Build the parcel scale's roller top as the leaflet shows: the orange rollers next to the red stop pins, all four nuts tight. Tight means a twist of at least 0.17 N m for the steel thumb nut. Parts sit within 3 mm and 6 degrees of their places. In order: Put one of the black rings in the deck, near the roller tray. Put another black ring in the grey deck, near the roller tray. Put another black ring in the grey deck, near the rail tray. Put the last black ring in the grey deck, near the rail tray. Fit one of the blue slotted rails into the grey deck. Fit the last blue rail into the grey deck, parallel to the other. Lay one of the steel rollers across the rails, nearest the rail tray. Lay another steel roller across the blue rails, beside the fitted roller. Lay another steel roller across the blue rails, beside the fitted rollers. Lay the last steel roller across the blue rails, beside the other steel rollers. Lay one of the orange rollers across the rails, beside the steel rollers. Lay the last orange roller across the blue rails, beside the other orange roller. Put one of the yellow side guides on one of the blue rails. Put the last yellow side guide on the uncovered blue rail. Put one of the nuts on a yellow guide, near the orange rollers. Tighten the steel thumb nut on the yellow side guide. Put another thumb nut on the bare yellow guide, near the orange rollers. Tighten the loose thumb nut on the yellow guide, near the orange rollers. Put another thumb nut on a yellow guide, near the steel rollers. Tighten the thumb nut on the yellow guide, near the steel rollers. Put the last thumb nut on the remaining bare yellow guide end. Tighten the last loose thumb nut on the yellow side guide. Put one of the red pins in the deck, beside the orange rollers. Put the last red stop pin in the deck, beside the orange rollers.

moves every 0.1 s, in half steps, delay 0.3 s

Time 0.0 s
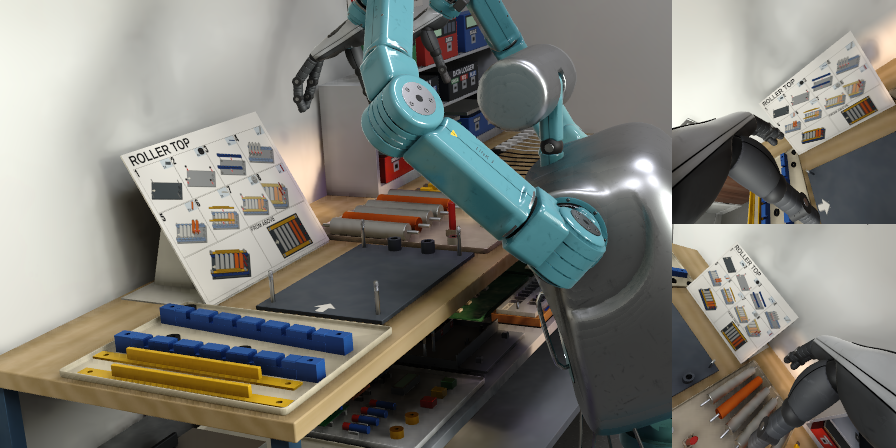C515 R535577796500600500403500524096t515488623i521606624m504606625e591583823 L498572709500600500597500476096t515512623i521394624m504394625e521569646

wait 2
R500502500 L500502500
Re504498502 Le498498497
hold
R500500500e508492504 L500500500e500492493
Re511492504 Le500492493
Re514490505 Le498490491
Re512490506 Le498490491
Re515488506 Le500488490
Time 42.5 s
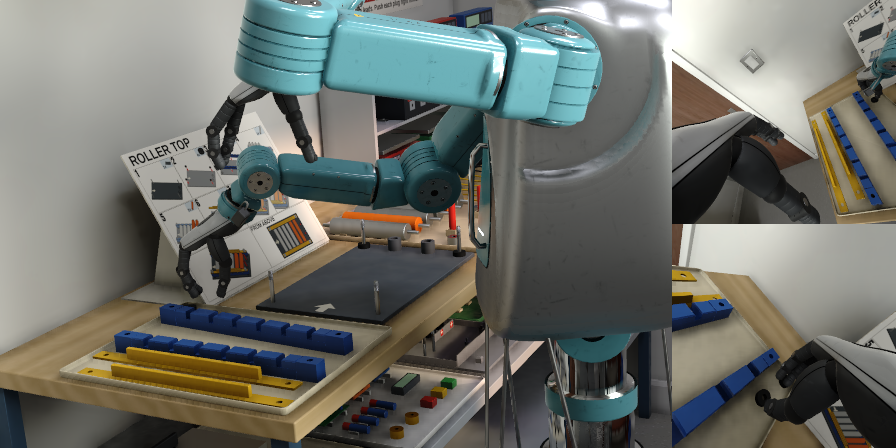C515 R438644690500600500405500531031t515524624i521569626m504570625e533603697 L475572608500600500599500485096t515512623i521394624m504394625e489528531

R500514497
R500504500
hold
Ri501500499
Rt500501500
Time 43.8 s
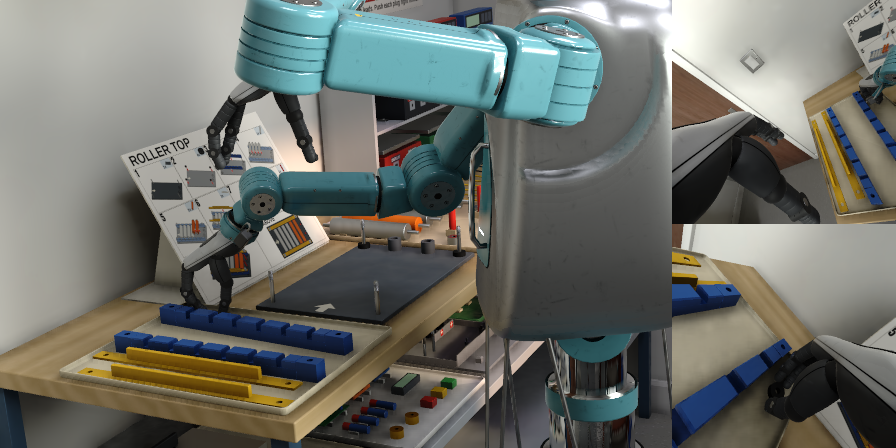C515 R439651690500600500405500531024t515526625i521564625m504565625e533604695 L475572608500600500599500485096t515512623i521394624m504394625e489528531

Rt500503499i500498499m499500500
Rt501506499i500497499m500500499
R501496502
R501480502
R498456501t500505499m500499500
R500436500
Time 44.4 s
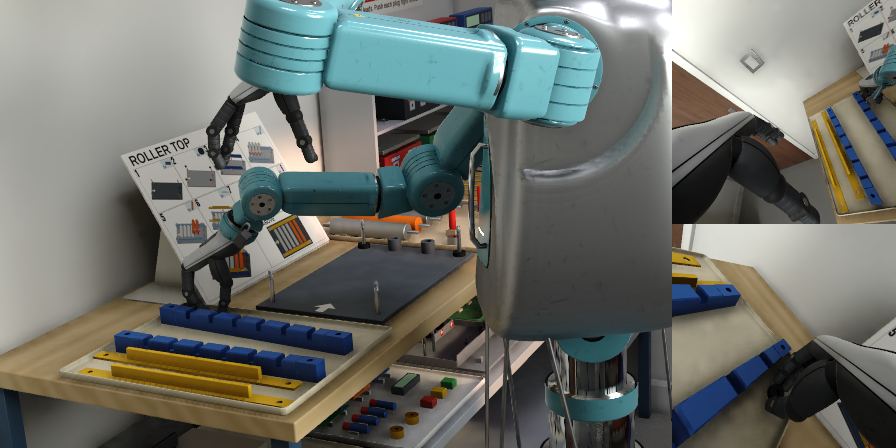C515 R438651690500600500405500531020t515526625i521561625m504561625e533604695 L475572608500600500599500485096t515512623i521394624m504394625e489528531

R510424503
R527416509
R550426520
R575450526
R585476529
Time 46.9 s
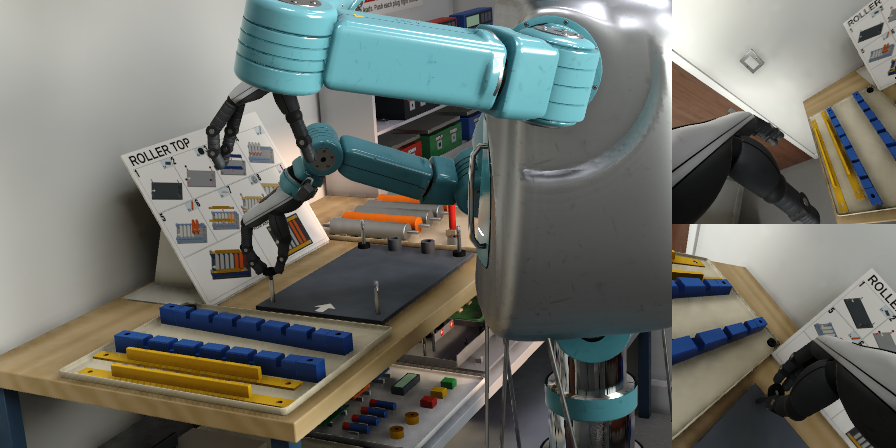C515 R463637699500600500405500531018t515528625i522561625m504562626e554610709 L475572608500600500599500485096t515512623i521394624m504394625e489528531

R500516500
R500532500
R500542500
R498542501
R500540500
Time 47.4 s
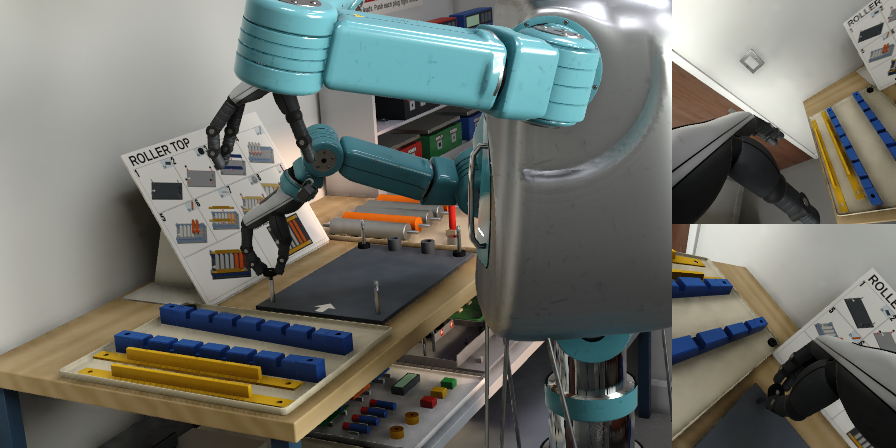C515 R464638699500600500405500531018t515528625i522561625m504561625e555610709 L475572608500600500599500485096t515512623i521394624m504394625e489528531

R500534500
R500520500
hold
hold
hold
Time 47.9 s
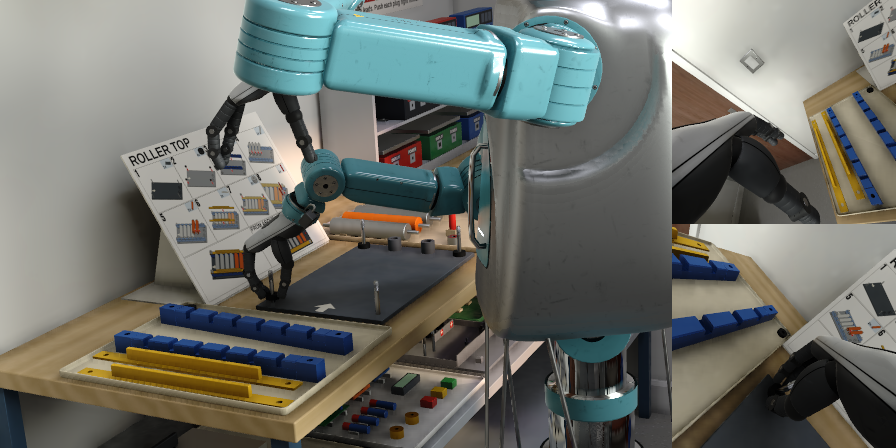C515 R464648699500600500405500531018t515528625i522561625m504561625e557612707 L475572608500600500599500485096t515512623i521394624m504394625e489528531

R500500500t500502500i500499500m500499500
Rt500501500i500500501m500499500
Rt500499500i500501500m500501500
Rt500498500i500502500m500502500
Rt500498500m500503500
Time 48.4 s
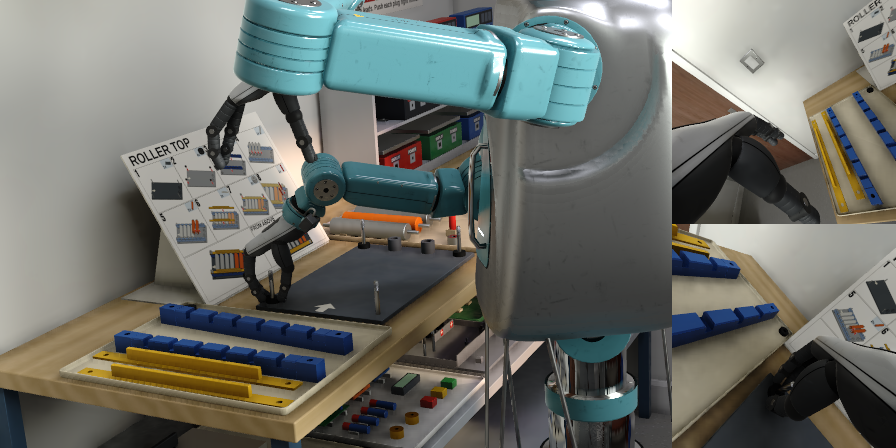C515 R464649699500600500405500531019t515528625i522562626m504561625e557612707 L475572608500600500599500485096t515512623i521394624m504394625e489528531

Rt500497500i500503500m500503500
Rt500497500i500506500m500506500
Rt500499500
hold
hold
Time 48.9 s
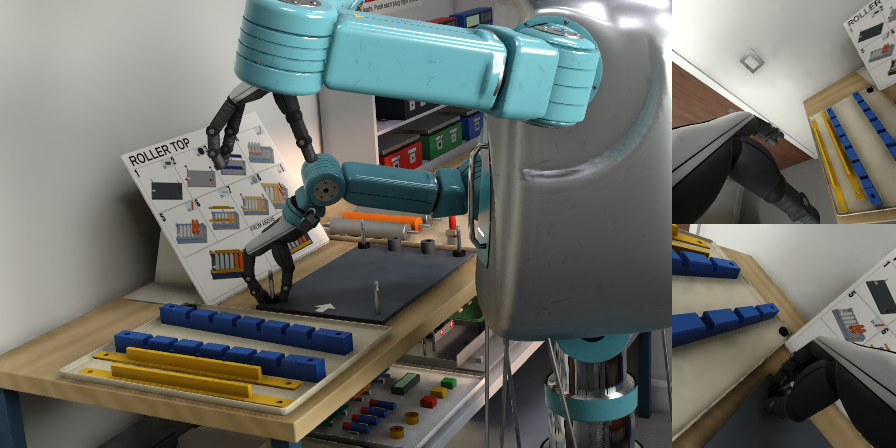C515 R464649699500600500405500531024t515525625i522564626m504564625e557612707 L475572608500600500599500485096t515512623i521394624m504394625e489528531

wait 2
R500490500
R500472500
R500450500
R500432500
R482426499505490496500
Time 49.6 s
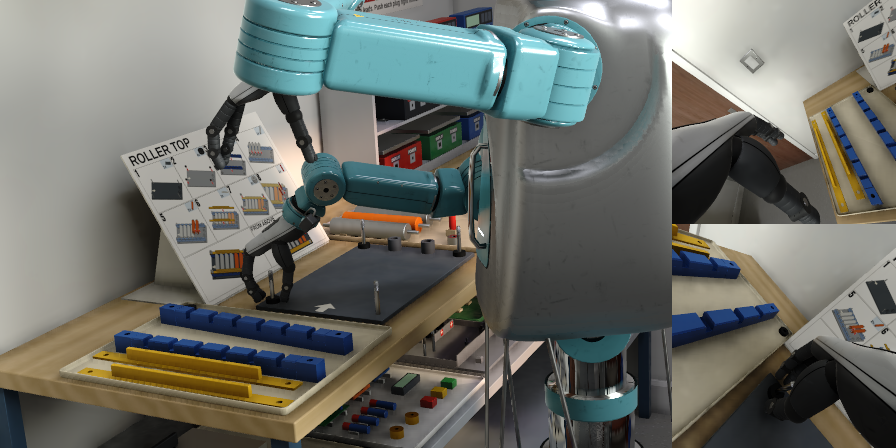C515 R464648699500600500405500531030t515524625i522569626m504569626e557611707 L475572608500600500599500485096t515512623i521394624m504394625e489528531

R449428496513472490500
R417448493520456487500
R394474490525450486500
R392498490524452489500
R403514491521456494500
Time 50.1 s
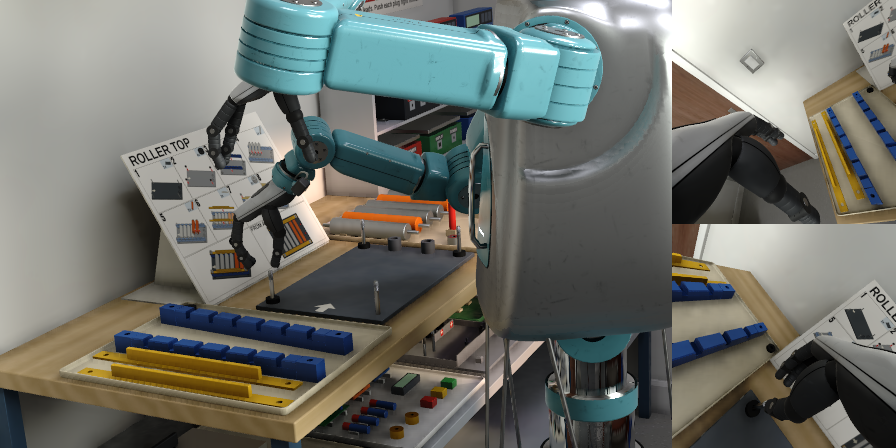C515 R459632698502600504403501523030t515524625i522569626m504569626e548607709 L475572608500600500599500485096t515512623i521394624m504394625e489528531

R428528495516466498500
R459540496510478500500
R483536498506490501500
R496520498
R500506500
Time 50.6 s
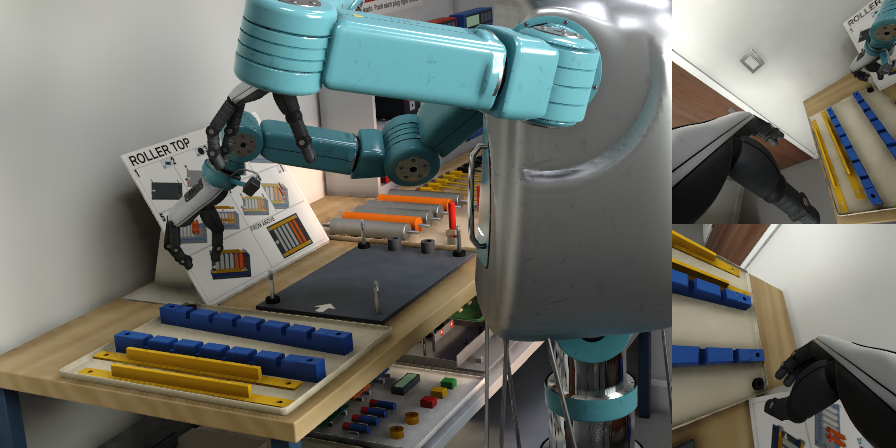C515 R434631697506597525402510485030t515524625i522569626m504569626e525593704 L475572608500600500599500485096t515512623i521394624m504394625e489528531

hold
hold
R502520509
R502538519
R503548523
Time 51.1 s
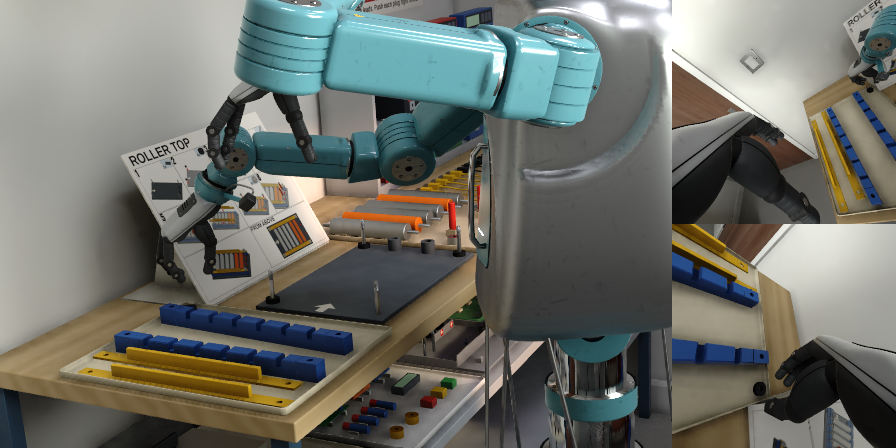C515 R432636697504596528402510480030t515524625i522569626m504569626e524592702 L475572608500600500599500485096t515512623i521394624m504394625e489528531

R500546520
R502540513
R503532508
R508518494
R512506483
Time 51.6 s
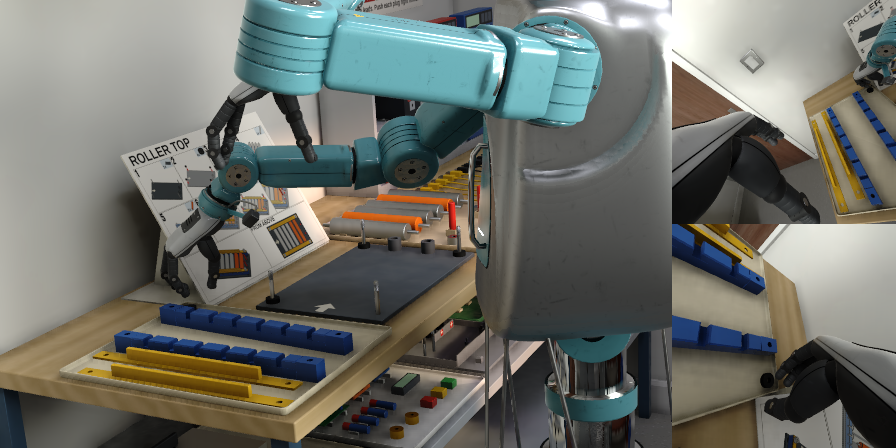C515 R433645701504596528402510481030t515524625i522569626m504569626e525594702 L475572608500600500599500485096t515512623i521394624m504394625e489528531

R519504475i500501500
R522504473
R526504475
R527504479
R525504481t500500499i500499499
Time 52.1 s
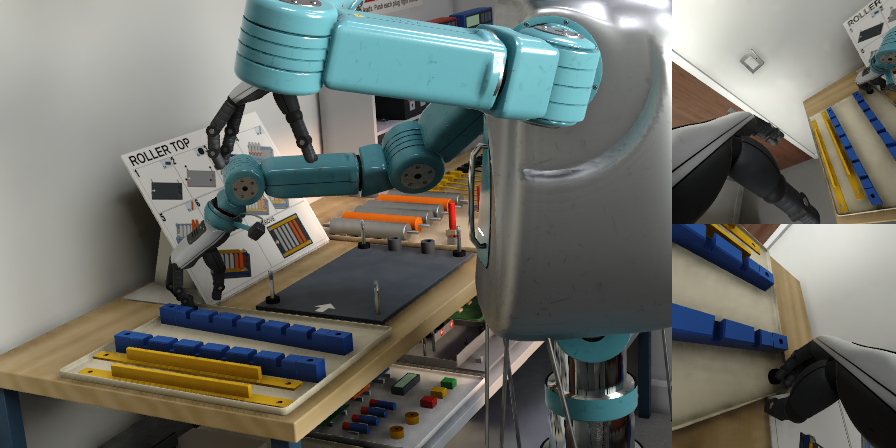C515 R435649699504596528402509481030t515524625i521569626m504569626e527596702 L475572608500600500599500485096t515512623i521394624m504394625e489528531

R524502482
R516490488
R506476495499502498500
R497466500491520504500
R490466500482538509500i500500501
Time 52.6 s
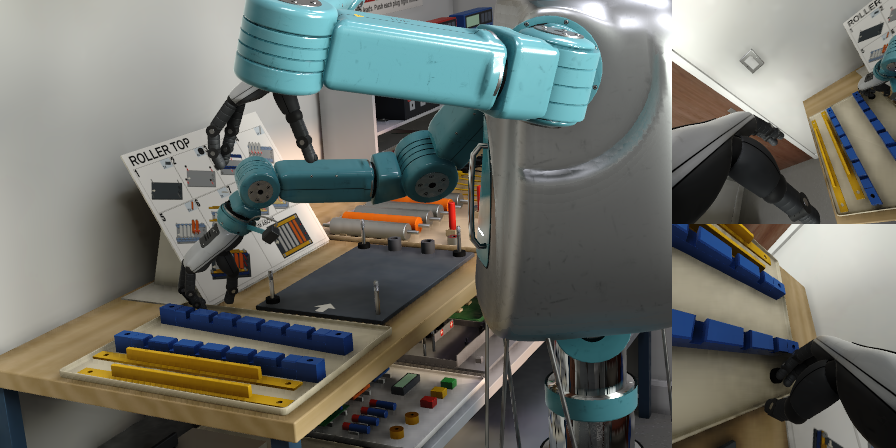C515 R441649694504596528402509481030t515524624i521569625m504569626e532600703 L475572608500600500599500485096t515512623i521394624m504394625e489528531

R488472497476548511500
R484474495474550509500
R481478495476548511500
R480480493477544510500
R489488496486528505500
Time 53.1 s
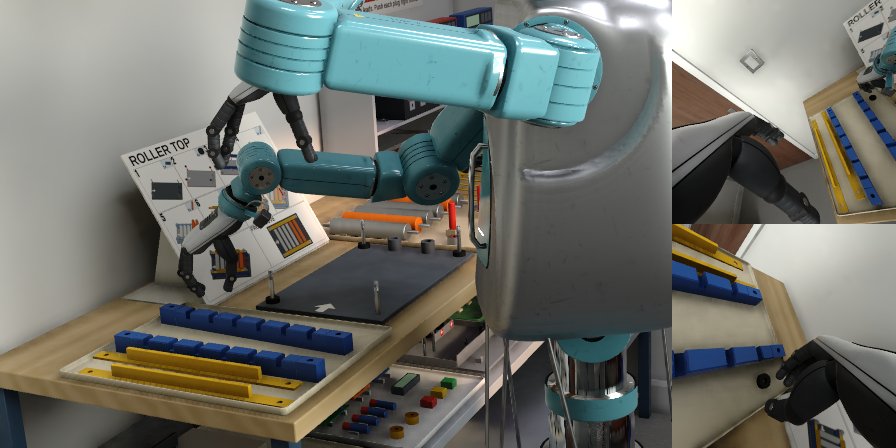C515 R440641693504599513400503507030t515524624i521569626m504569626e532602700 L475572608500600500599500485096t515512623i521394624m504394625e489528531

R496494498
hold
hold
R497520502
R494538505
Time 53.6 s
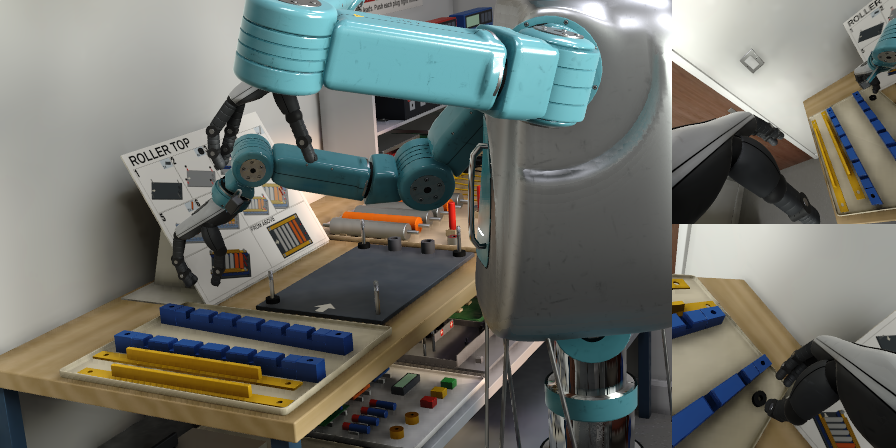C515 R437638691500600500405501532030t515524624i521569626m504569626e530602696 L475572608500600500599500485096t515512623i521394624m504394625e489528531

R495552504
R497554502
R500546500
R500532500
R500518500
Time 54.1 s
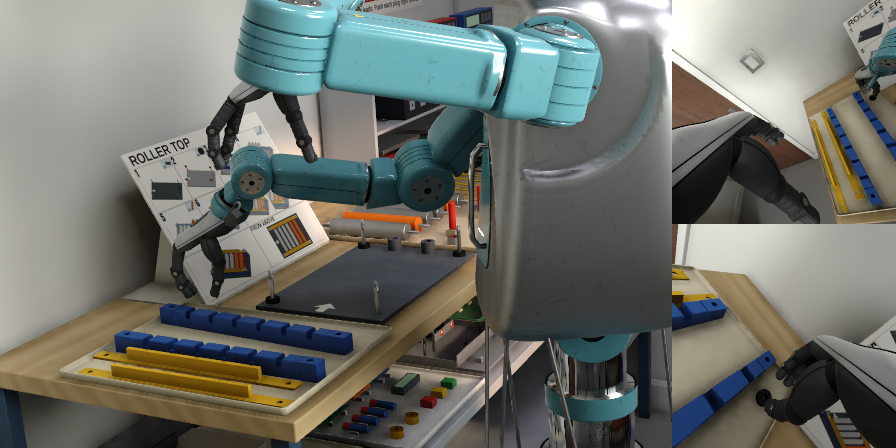C515 R436646692501600500405501532030t515524624i521569626m504569626e530602695 L475572608500600500599500485096t515512623i521394624m504394625e489528531

hold
R502504499
R502504499500500500500
Ri500501500
hold
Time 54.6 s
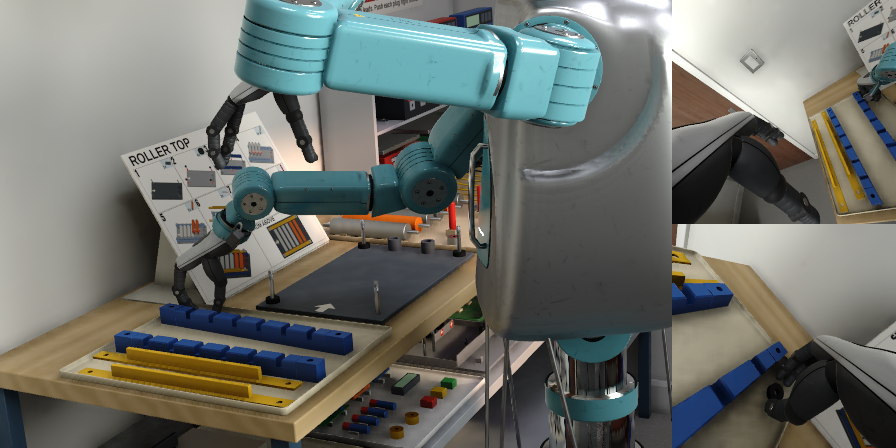C515 R435651692500600500405500532030t515524624i521568626m504569625e531603694 L475572608500600500599500485096t515512623i521394624m504394625e489528531

Rt500504500i500495500m500495500
hold
Ri500494500m500494500
Rt500504500i500493499m500494499
Ri500492499m500494499
Rt500504500i500493499m500495500
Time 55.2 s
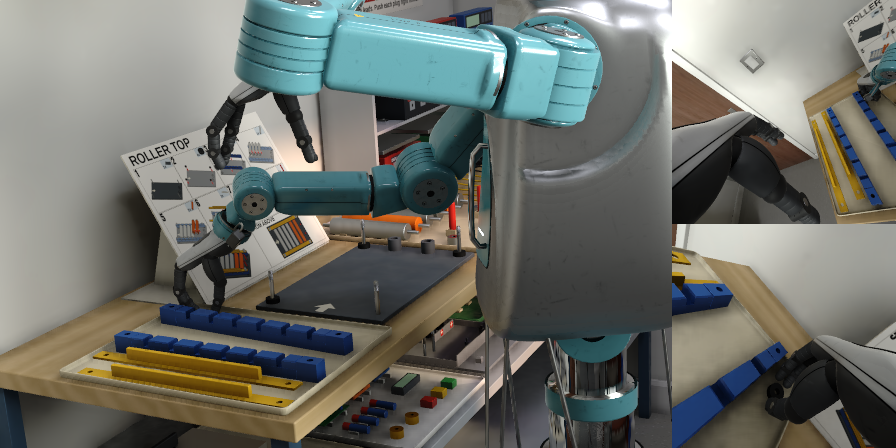C515 R435651692499600500405499532025t515527624i521567626m504566626e531603694 L475572608500600500599500485096t515512623i521394624m504394625e489528531

Rt500501500i500497499m501500500
Rm500501499
R503496498
R502476499e498496511
R500452500500494500500e499492521
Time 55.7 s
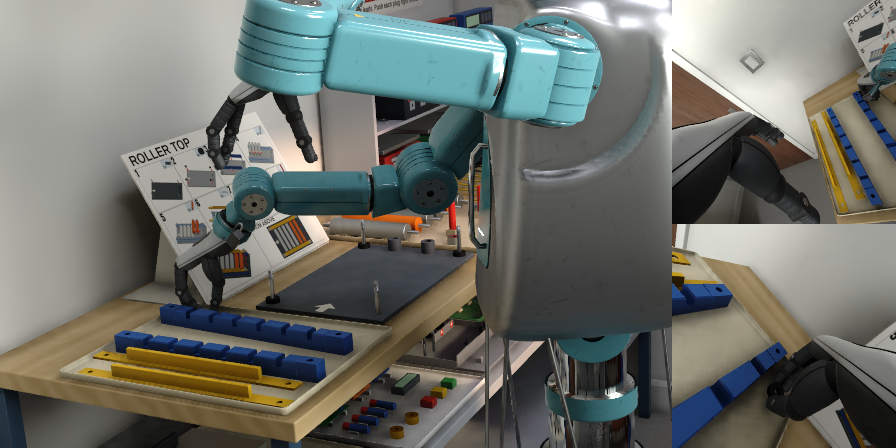C515 R435651692499600500405499532018t515529625i521563626m504561626e531603694 L475572608500600500599500485096t515512623i521394624m504394625e489528531

R503430500500482500500t501503499m500499500
R518418497500468500500
R541412491500454500500
R573428484499444498500
R606458477499438498500
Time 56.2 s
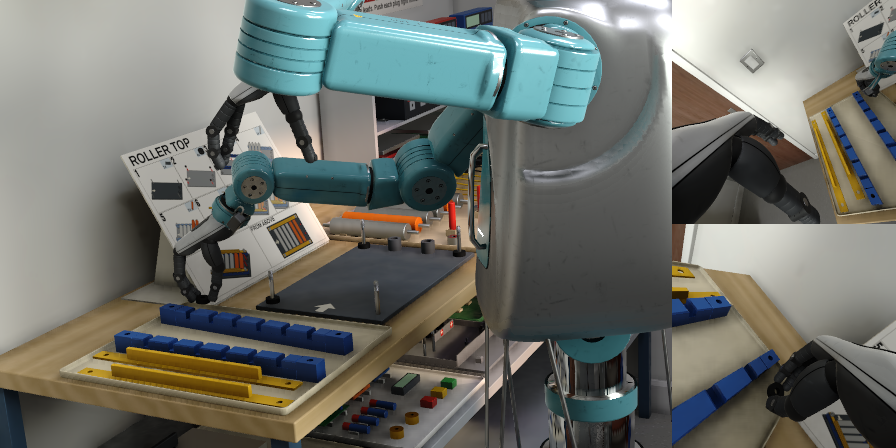C515 R436640691500600500403500523019t515528624i521563625m504561625e531601700 L475572608500600500599500485096t515512623i521394624m504394625e489528531

R627484471499434498500
R634498471500434497500
R634500471500434497500
R633502469499434498500
R628502470498436497500
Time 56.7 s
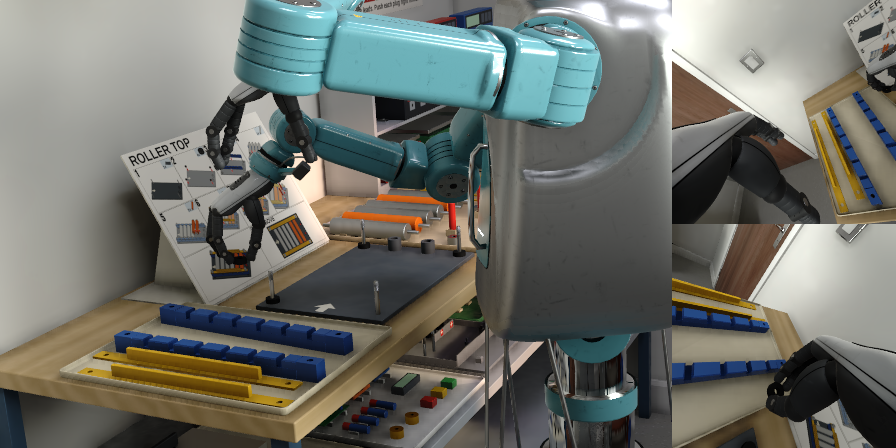C515 R457628687499600500403499477018t515529624i521563625m504561625e545603713 L475572608500600500599500485096t515512623i521394624m504394625e489528531

R622500472498440497500
R610502476499446498500
R593504480499454498500
R573506484500466497500
R556508488500480497500
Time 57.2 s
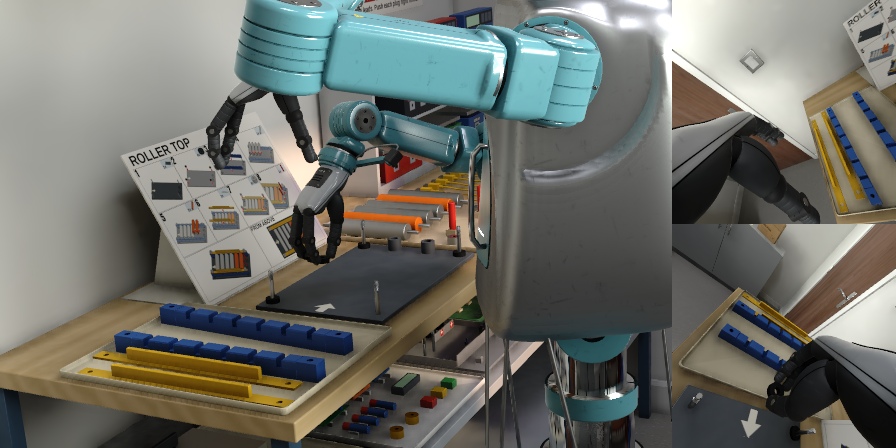C515 R490627679499600501431500428018t515529624i521563625m504561625e567600727 L475572608500600500599500485096t515512623i521394624m504394625e489528531

R536508491499490498500e524498502
R515504496
hold
hold
R499514498t499503500
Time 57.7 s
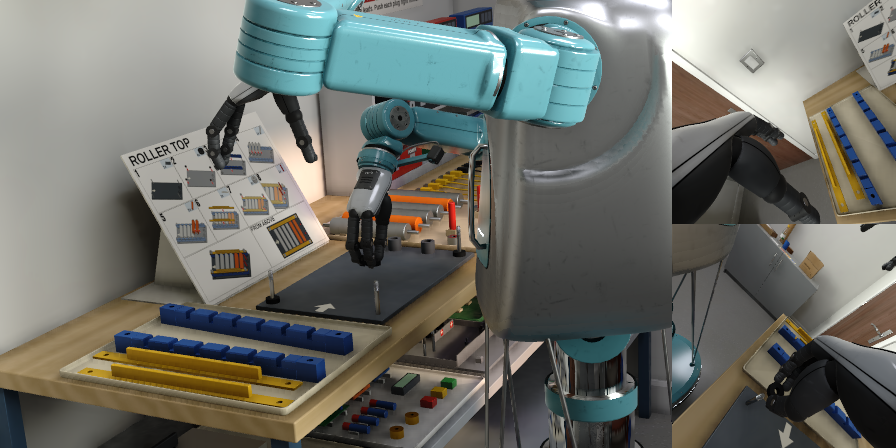C515 R508629675499600500452500412018t515529624i521563625m504561625e577596732 L475572608500600500599500485096t515512623i521394624m504394625e489528531

R499526498
R497528500
R498524501
R500518500
R500512500
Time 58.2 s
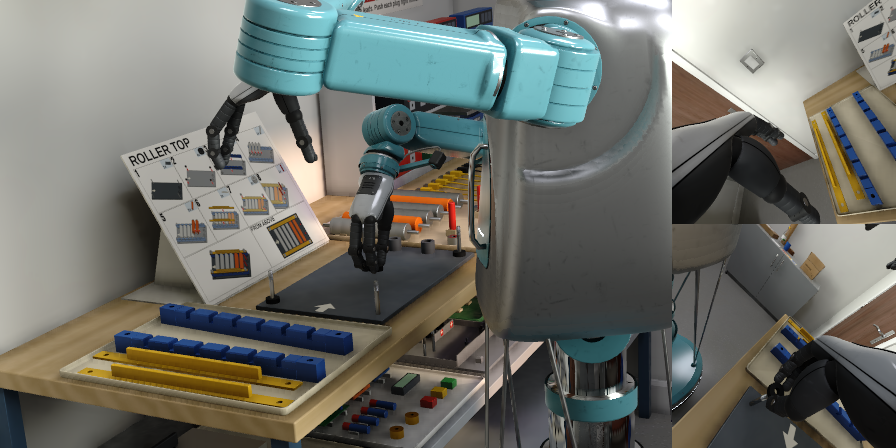C515 R508632675500600500452500412018t515529625i521563625m504561625e578597731 L475572608500600500599500485096t515512623i521394624m504394625e489528531

R500510500
R500512500
hold
hold
R500500500
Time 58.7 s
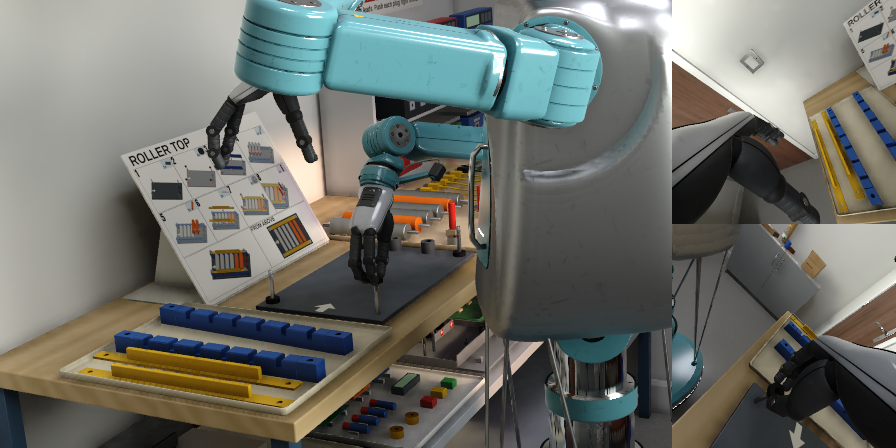C515 R508636675500600500452500412018t514529625i521563625m504561625e579598730 L475572608500600500599500485096t515512623i521394624m504394625e489528531

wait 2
R500516500
R500532500
R500542500
R500544500
R500540500
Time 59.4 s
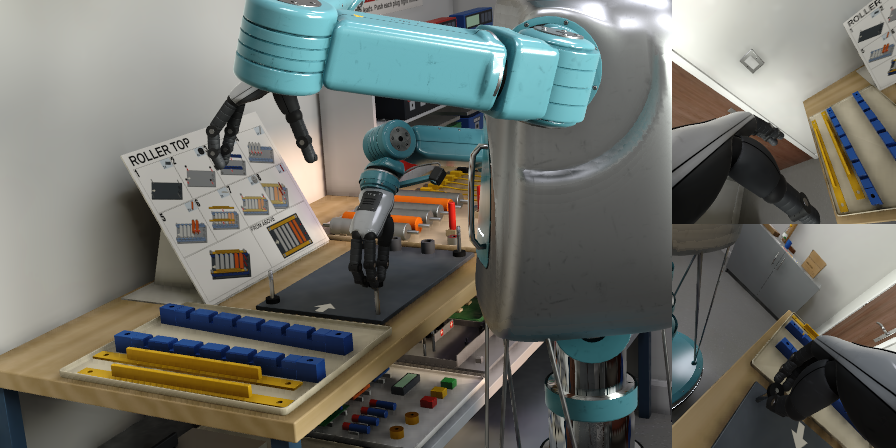C515 R508638675500600500452500412018t514529625i521563625m504561625e580598730 L475572608500600500599500485096t515512623i521394624m504394625e489528531

R500534500
R500520500
Rt501503499m500499500
hold
hold
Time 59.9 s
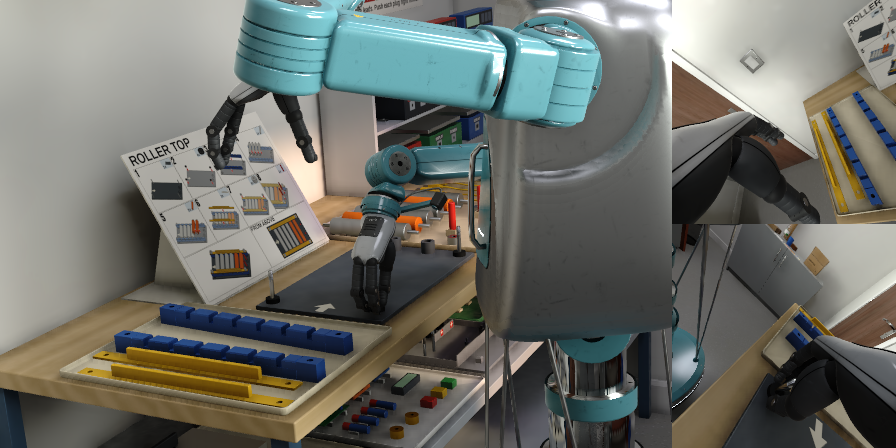C515 R508649675500600500452500412018t514529625i521563625m504561625e582601727 L475572608500600500599500485096t515512623i521394624m504394625e489528531

Rt500501500i500499500
Rt499500500i500499500m500500499
Rt500499500i500501500m500501500
Rt500498500i500502500m500502500
Rt500497500i500503500m500503500
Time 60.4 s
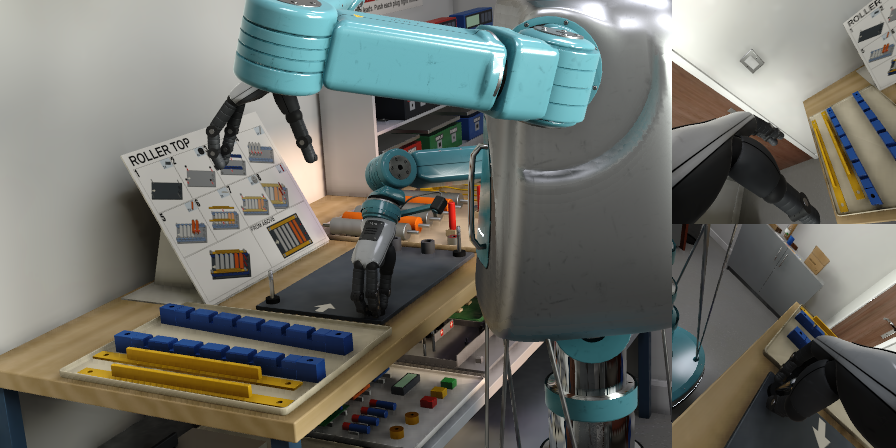C515 R508649675500600500452500412019t515528624i521563626m504561625e582601727 L475572608500600500599500485096t515512623i521394624m504394625e489528531

Rt500497500i500503500m500504500
Rt500491500i500510500m500510500
Rt501491500i500511500
Rt501492500i500510500
Rt501498500i500503500
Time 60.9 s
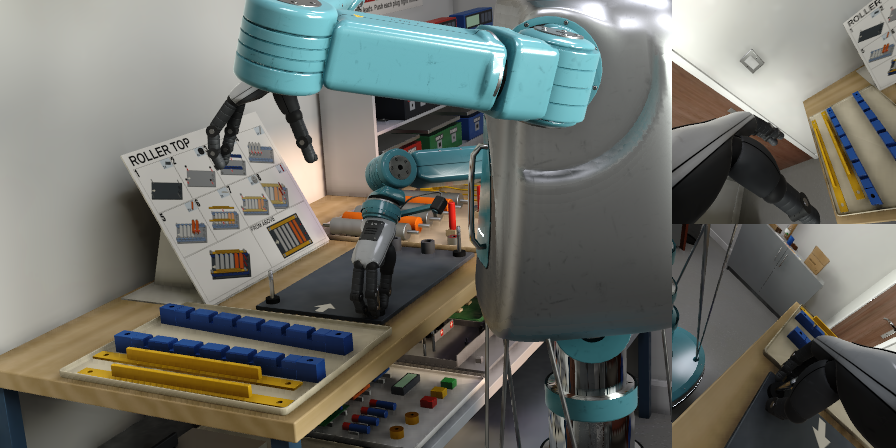C515 R508649675500600500452500412029t514524624i521568626m504567625e582601727 L475572608500600500599500485096t515512623i521394624m504394625e489528531

R500492500i500498500
R500476500t500501500
R500456500t500502500
R500438500t500502500i500499500e490488510
R490428497
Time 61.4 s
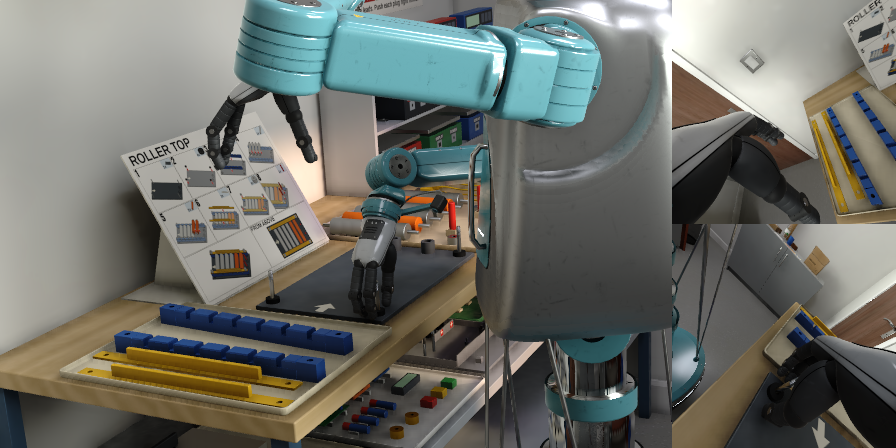C515 R508648675500600500452500412041t515518624i521575626m504573625e582601727 L475572608500600500599500485096t515512623i521394624m504394625e489528531

R475422494500502500500
R444436490500504500500
R410460481499504498500
R386484476499504498500
R378494475500504500500
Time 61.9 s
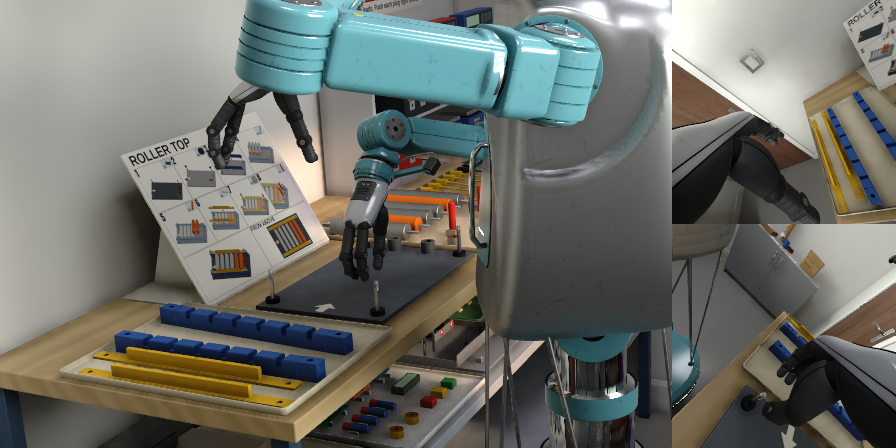C515 R502630674499600500451500413039t516520624i521574626m504573625e572599729 L475572608500600500599500485096t515512623i521394624m504394625e489528531

R381500475501504502500
R389502476501504502500
R401508480500506500500
R415516481
R439526486
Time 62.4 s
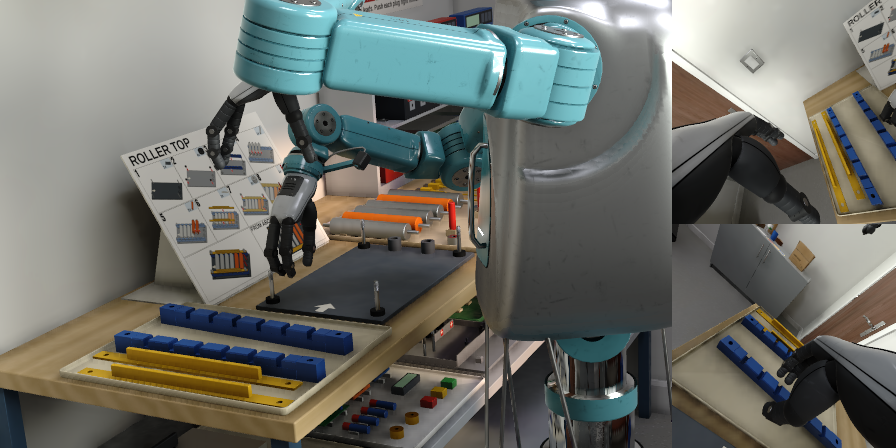C515 R475628668501600500449500414039t515520624i521574626m504573625e549601719 L475572608500600500599500485096t515512623i521394624m504394625e489528531

R465536494500502503500
R487532500
R498518501
R500506500
hold
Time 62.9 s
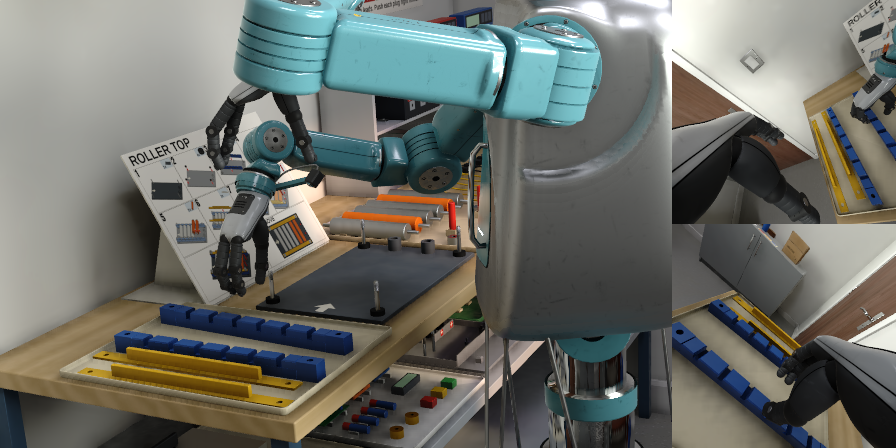C515 R458634665501600500446500416039t515520624i521574626m504573625e535599709 L475572608500600500599500485096t515512623i521394624m504394625e489528531

hold
R499524498
R497548500
R499560498
R500556500
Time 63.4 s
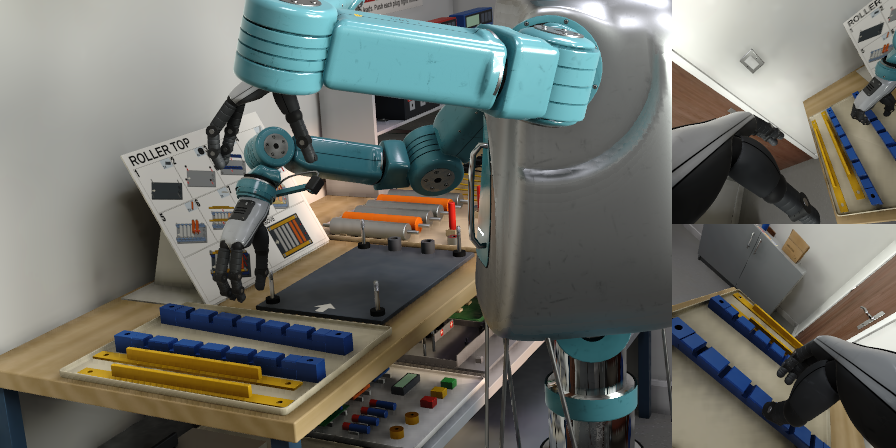C515 R458635665500600500446500416039t515520624i521574626m504573625e535599709 L475572608500600500599500485096t515512623i521394624m504394625e489528531

R500544500
R500530500
R500516500
hold
hold
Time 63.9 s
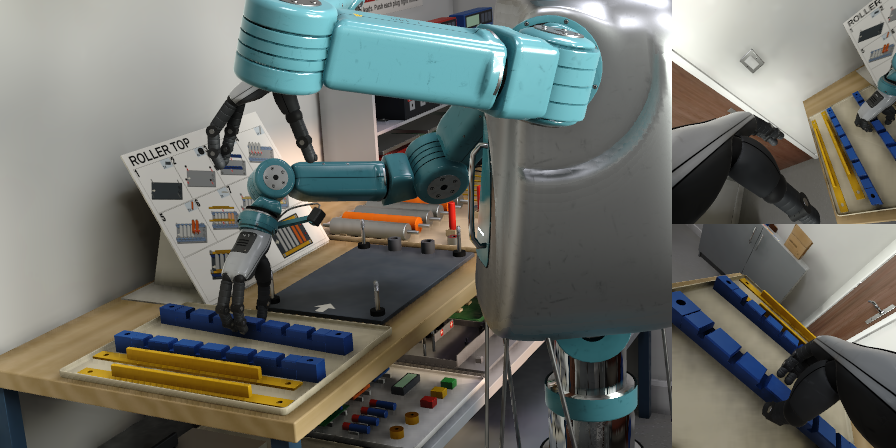C515 R458648664500600500446500416039t515520624i521574626m504573625e536602706 L475572608500600500599500485096t515512623i521394624m504394625e489528531

hold
Rt500505500i500495500m500496500
hold
Rt500505500i500494500m500496501
Rt500504500i500494500m500496501
Rt499504500i500494500m500495500
Rt499504500i500494500m500494500
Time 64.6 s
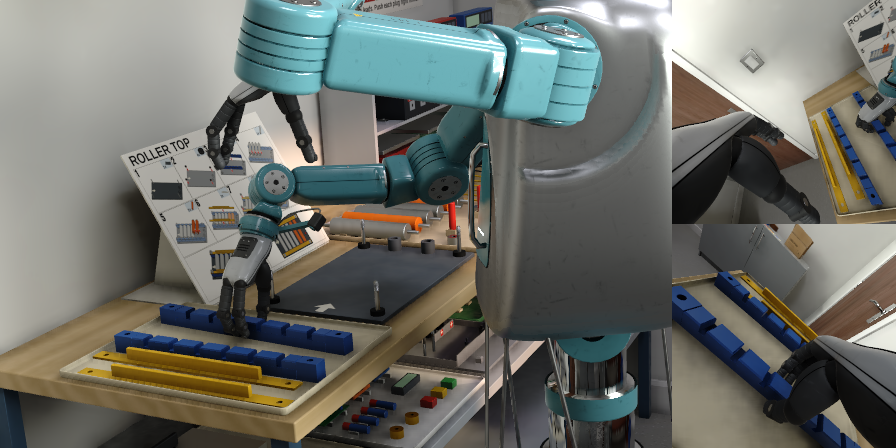C515 R458650664500600500446500416032t516523624i521570626m504570625e537602705 L475572608500600500599500485096t515512623i521394624m504394625e489528531

Rt500505500i500499500m500494500
Rt500501499i500497499m500499499
Rt501507498i500493498m501498498
Rt501513496i500489496m501496497
Rt502517495i499487496m500494498
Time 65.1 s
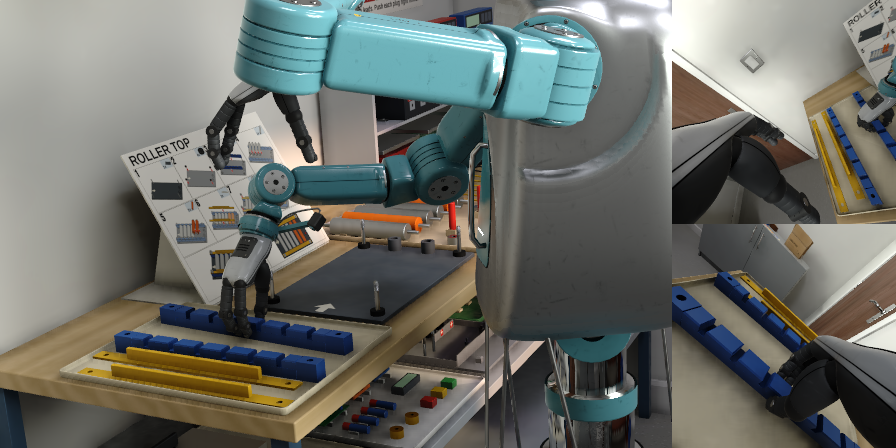C515 R458650664500600500446500416021t515528624i521564626m504564626e537602705 L475572608500600500599500485096t515512623i521394624m504394625e489528531

Ri499488496
R500488500
R500470500
R500446500
R503426500
R516416508e501490522
R541416521
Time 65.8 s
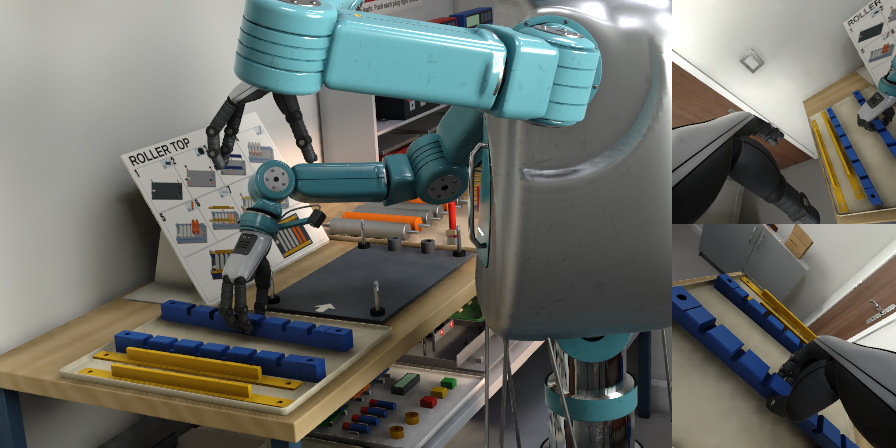C515 R458647665500600500446500416019t515529624i521562625m504563625e537602706 L475572608500600500599500485096t515512623i521394624m504394625e489528531

R568438533
R585464546
R591486557
R585496566
R568500563500506500500
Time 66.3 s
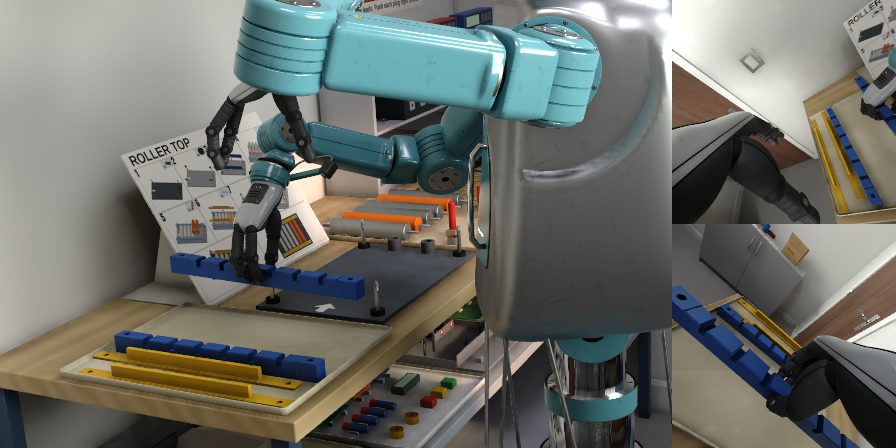C515 R466628668500600500446500416019t515529624i521562625m504563625e540600714 L475572608500600500599500485096t515512623i521394624m504394625e489528531

R544502552500512500500
R527500539500518497500
R519500535500524497500
R518500537500532500500
R516500538500536500500
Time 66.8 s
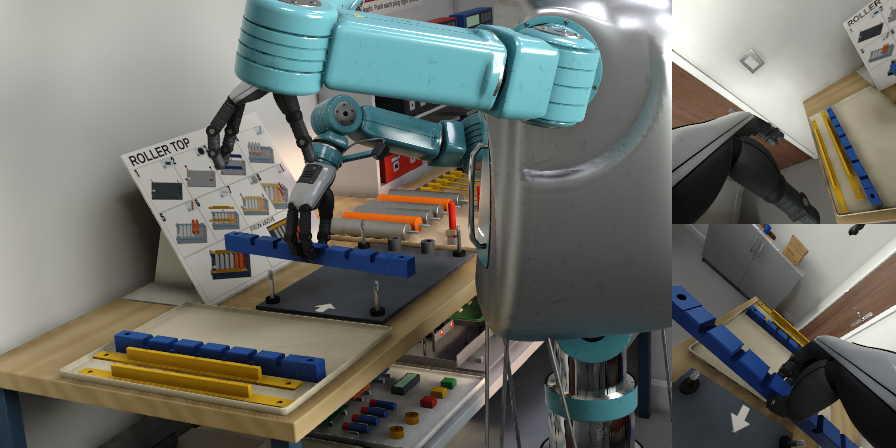C515 R485626683499600500442499418019t515529624i521562625m504563625e561598728 L475572608500600500599500485096t515512623i521394624m504394625e489528531

R515498539500538500500e544500504
R513498537500540500500
R512500539500540500500
R512500542502540499500
R509498541502540499500
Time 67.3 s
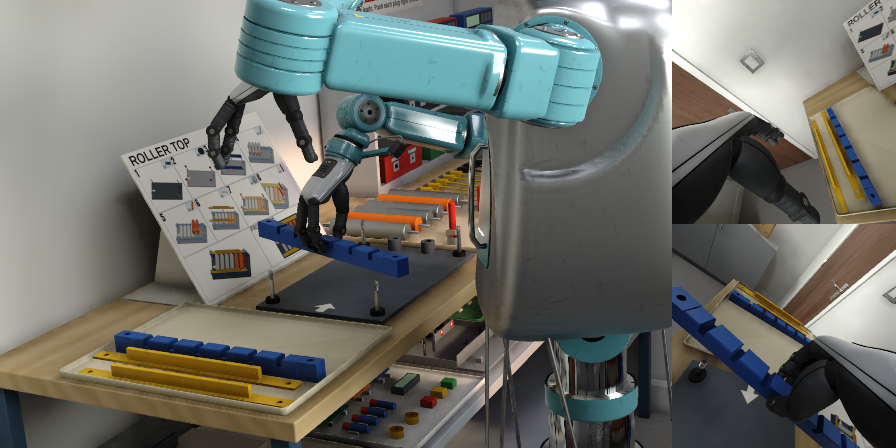C515 R489626693500600500422500438019t515529624i521562625m504563625e572596731 L475572608500600500599500485096t515512623i521394624m504394625e489528531

R506498541500540500500
R503498540500540500500
R503500540500540500500
R500500540500540500500
R496498541502540499500
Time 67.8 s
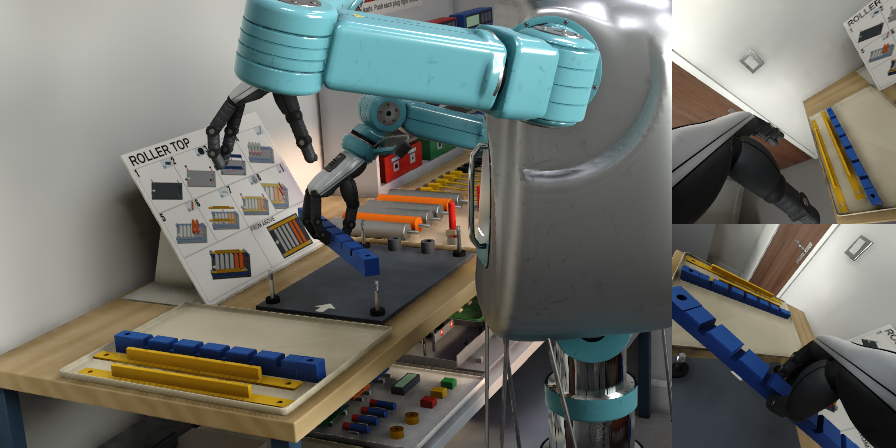C515 R492626705500600500403500474019t515529624i521562625m504563625e582597730 L475572608500600500599500485096t515512623i521394624m504394625e489528531

R493498540502540499500
R490498540501540502500
R489498538501540502500e487520480
R486498538500538500500
R485498537500536500500
